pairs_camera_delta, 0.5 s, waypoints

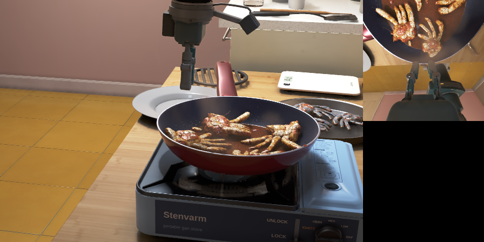R 9 -66 882, -6 93 36, -17 35 -92, 19. Camera 477, 1 -93 -36

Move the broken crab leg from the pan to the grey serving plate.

position x=+21 y=+30 z=+52 rotation rx=+0.4 ry=-3.4 rz=-0.8
